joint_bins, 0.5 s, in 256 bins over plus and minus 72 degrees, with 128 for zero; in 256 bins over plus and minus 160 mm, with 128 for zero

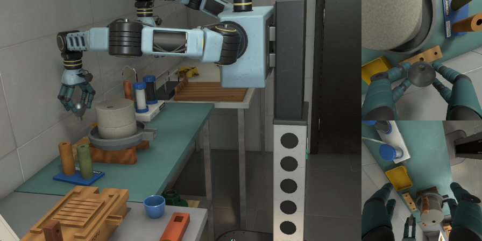R joints 116 26 -92 98 -66 91 91, 428 -35 1107, 3 8 -100, -95 31 0, 110, tips 19 -63 131, 19 63 131, -19 63 131, -19 -63 131. L joints 103 37 -107 72 -78 82 100, 586 231 979, 6 -2 -100, 40 92 1, 39, tips 19 27 131, 19 -28 131, -19 -28 131, -19 28 131. Torso joints 687. Base. Camera -179 1368 1367, 31 -89 -33, -95 -31 -7

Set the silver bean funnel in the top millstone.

128 128 128 128 128 128 128 251 128 128 128 128 128 128 128 128 128 128 128 128 145 156 133 173 132 145 145 56 128 128 128 128 128 128 128 128 128 128 128 128 128 128 128 128
